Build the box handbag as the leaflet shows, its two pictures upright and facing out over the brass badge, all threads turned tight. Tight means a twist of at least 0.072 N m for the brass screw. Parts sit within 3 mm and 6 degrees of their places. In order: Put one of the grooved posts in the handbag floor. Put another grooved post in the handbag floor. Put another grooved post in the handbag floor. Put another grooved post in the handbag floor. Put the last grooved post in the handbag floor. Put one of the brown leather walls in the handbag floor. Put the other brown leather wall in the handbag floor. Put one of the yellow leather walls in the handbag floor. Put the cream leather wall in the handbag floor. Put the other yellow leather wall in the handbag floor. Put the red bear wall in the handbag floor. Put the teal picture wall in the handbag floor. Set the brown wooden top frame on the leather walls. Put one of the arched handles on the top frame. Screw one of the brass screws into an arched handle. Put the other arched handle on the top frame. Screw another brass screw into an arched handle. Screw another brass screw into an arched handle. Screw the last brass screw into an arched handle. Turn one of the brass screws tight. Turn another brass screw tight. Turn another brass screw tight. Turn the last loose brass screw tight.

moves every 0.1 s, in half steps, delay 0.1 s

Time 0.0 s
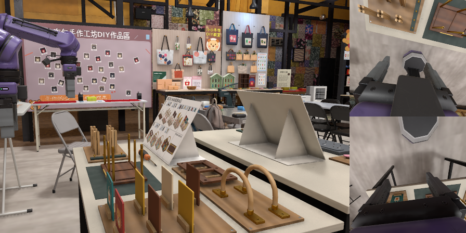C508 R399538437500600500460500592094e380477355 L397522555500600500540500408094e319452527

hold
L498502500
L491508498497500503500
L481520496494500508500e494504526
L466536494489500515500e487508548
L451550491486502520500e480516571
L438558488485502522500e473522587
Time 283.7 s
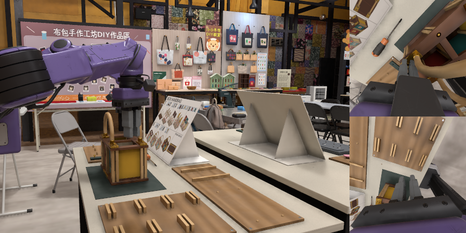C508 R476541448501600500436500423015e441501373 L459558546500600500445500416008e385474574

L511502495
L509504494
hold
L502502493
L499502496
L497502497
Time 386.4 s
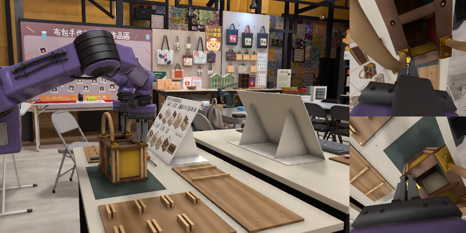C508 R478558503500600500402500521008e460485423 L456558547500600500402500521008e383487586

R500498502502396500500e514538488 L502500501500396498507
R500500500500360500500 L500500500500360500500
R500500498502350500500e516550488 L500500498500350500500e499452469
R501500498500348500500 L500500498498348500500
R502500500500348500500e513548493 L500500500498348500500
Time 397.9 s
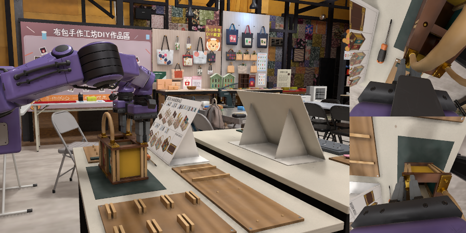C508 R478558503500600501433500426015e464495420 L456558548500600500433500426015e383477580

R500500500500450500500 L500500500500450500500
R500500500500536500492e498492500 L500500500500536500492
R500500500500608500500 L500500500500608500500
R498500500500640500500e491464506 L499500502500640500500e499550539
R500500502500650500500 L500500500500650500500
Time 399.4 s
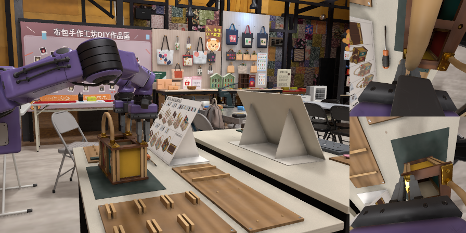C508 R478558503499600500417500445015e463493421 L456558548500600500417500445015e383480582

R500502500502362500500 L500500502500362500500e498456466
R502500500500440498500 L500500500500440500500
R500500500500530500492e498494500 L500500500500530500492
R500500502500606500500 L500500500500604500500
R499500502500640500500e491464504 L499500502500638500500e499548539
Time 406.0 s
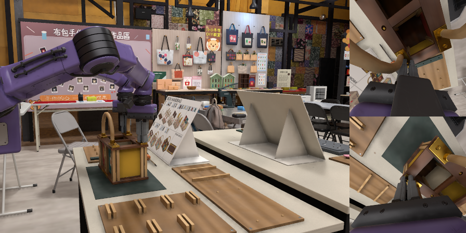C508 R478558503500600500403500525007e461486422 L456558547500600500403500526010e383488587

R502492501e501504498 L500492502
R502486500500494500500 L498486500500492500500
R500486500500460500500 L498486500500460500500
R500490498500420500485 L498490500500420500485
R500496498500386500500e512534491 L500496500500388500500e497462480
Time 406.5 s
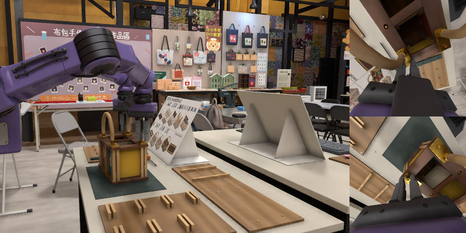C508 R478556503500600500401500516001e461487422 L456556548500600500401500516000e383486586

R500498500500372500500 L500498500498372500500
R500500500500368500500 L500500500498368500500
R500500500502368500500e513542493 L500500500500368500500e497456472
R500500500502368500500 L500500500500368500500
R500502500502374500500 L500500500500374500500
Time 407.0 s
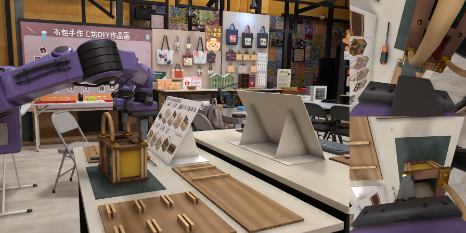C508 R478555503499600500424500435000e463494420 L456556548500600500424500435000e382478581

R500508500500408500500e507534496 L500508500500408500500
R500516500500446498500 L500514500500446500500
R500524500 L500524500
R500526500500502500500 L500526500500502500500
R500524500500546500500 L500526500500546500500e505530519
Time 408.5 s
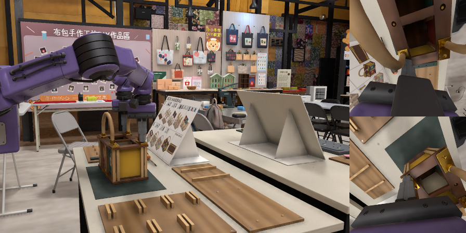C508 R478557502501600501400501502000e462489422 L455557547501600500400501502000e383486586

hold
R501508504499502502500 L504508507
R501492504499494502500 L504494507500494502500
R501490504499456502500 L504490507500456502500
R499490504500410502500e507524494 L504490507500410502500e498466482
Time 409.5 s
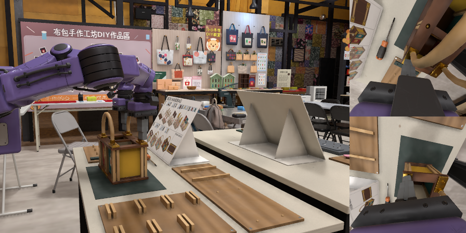C508 R478555503499600501441500419000e464496420 L456556548500600500441500419000e382476579

R500520502 L501518504
R499530502 L501528504
R499534502500502500500 L501534506500502500500
R499532502500544500500 L501534504500546500500e507532519
R499532502499590502500 L501534504500592502500e505546530
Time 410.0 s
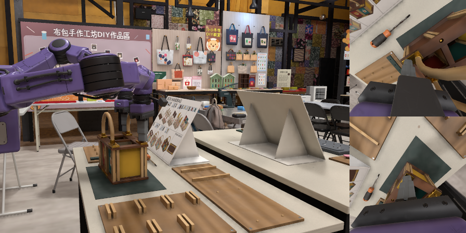C508 R478557503501600501460502408000e465499420 L456557548502600500460501408000e383474578

R500532502499628504500 L501534504501628504500e505560538
R501532504497646505500 L501534506501646504500e505564538
R501532504499652504500 L503534505501652504500e505564536
R501532504497646505500 L504534507500646502500e504558532
R501532504499608504500 L504534507500608502500e504546524
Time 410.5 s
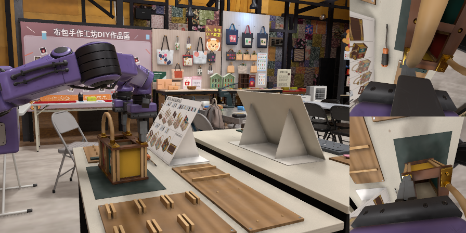C508 R478557503502600501403502476000e463492421 L456557547501600500403501476000e383484584

R501532506499564504500 L504534507500564502500e504532516
hold
R501532506
hold
hold
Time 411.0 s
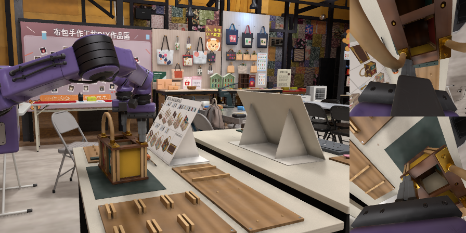C508 R478557503502600501400502503000e462490422 L455557547502600500400502502000e383486586

R501512504
R501494504499494504500
R501490504499456504500
R501490504499410504500e507522494
R505492503499374502500e511536493
R507500504498356500500e513546493
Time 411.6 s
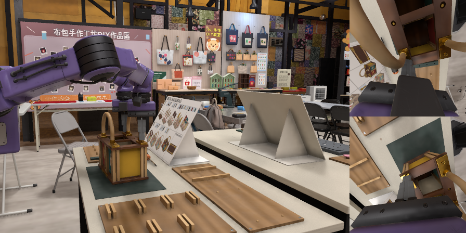C508 R477555502500600501406500467000e463492421 L455557547502600500400502503000e383486586

R507504504500352500500
R505506505500358500500
R505514505500396500500
R505524505500440500500
R506534507e504524501
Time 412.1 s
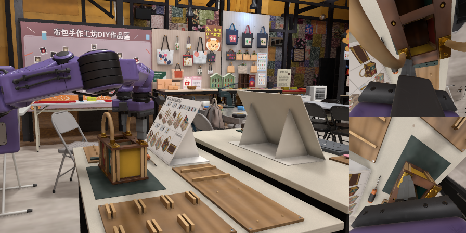C508 R477556502500600501462501408000e464499420 L455557547501600500400501503000e383486586

R506538507500500500500e504524501
R506534507498544500500e501506504
R506534507499592502500e499492504
R506534507499628504500e496478507
R506534507499646504500e494472508
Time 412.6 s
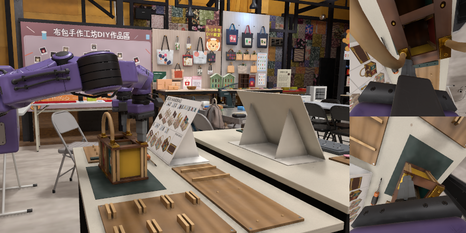C508 R477557503501600501434502425000e464498420 L455557547502600500400502503000e383486586

R505534505499652504500e493468512
R505534505499646504500e492470510
R505534505499608504500e496482507
hold
hold
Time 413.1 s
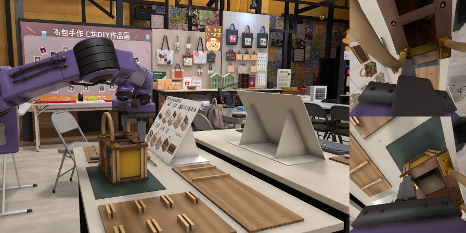C508 R478557503501600501400501499000e462491422 L455557547502600500400502503000e383486586

R503534505499510504500
hold
hold
hold
L503512505
L503494503499494504500
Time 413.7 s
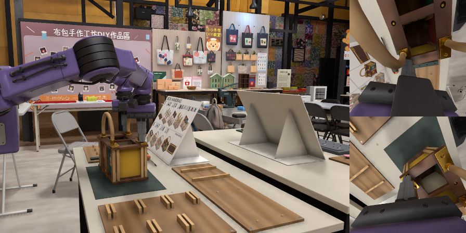C508 R478557503501600502400501503000e462491421 L455557547502600500400502503000e383486586

L503490503499456504500
L503490503499410502500e497462480
L505494503498372500500e498454474
L505500503498354500500
L505504505498350500500e499450463
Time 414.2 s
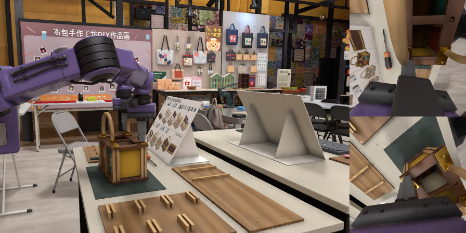C508 R478557503501600501400501503000e462491421 L455555547501600500410501457000e382479582

L507506504499356502500
L508514506499394502500
L508522508
L509534510
L509538510500502500500e508518508
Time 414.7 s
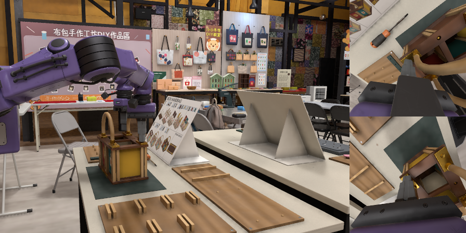C508 R478557503501600501400501503000e462491421 L455557547500600500465500406000e383473577

L506534509500544500500e507532521
L507534511500590502500e506546532
L507534511500628502500e505556538
L507536511500646502500e505560538
L507536511500652502500e505562538
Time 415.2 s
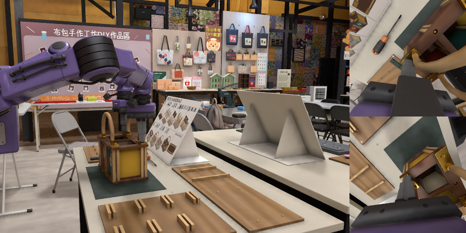C508 R478557503501600502400501503000e462491421 L455557548501600500428501430000e383479582

L509536510502646501500e506560532
L509534510500608502500
L509534510500564502500
hold
hold
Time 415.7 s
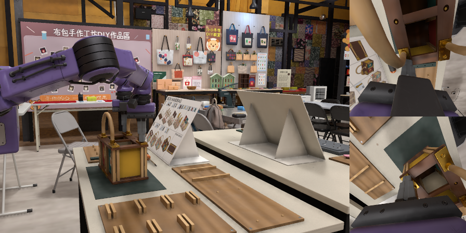C508 R478557503501600502400501503000e462491421 L455557547501600500400501499000e383486585

hold
hold
R505514503 L508514506
R504494501 L505494503
R504482499 L505482503
R503472497 L501472504
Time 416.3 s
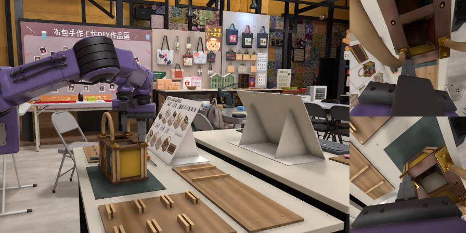C508 R478557503500600501400500503000e462490421 L455557548500600500400500501000e382485585

R500464490500500500500 L493464504
R495462481500498500510 L483462508501500498510
R496468474500492500509 L479468515500492500509
R498474466500486500509 L475474525500486500515
R500472447500478500500e493502444 L461472536500478502500e455484525
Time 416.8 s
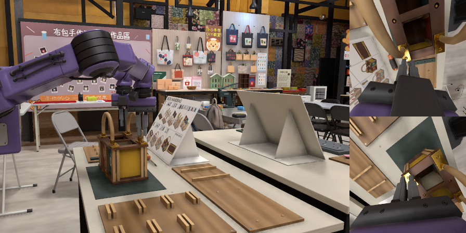C508 R478550500500600501400500501008e461487417 L454550549500600500400500500008e378481586

R496464425500472498518e488508425 L444464548500472502524
R493454401498464499500 L424452561500464502500
R489448387498460499511 L414448570500460502510
R491448387498460500500 L416448572500462502500
R491452395498464500506 L421452566499464502506
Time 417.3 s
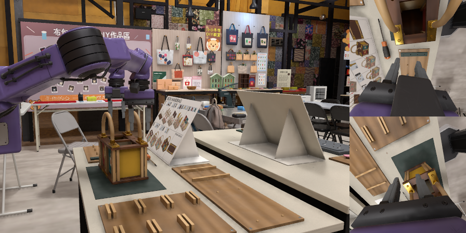C508 R477542484501600501402501479042e456488400 L441542560500600500402500478042e363476593

R495460411498468500500 L435460557500470502500e423494523
R495468429498474500500 L447468546500476502500
R498478449498482500500 L463478534500482502500
R498486466498488500500 L475484523
L487492513500494502500
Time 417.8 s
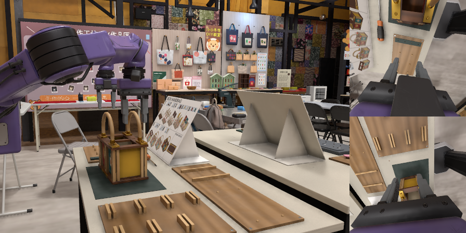C508 R476535468501600501408501461048e450491388 L430535570500600500408500461048e350475597

R500498490498496500503 L493498506500498502503
hold
hold
L500500500
hold
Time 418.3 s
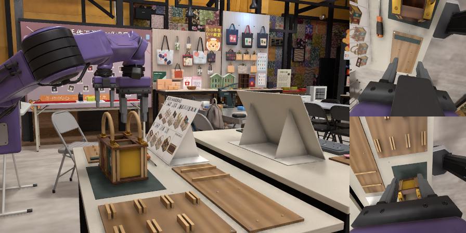C508 R476534466501600500409500459051e450491387 L429534571499600500409499460051e349475597

hold
hold
hold
hold
hold
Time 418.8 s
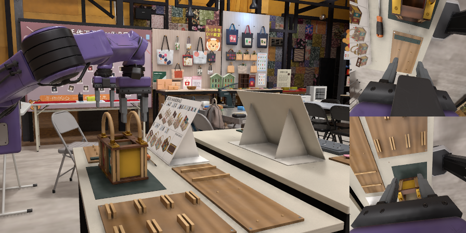C508 R476534466501600500409500459051e450491387 L429534571499600500408499460051e350475597

hold
hold
hold
hold
hold
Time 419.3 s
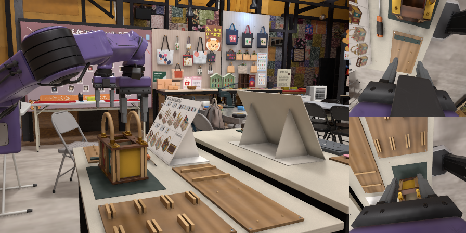C508 R476534466501600500409500459051e450491387 L429534571499600500408499460051e350475597

done
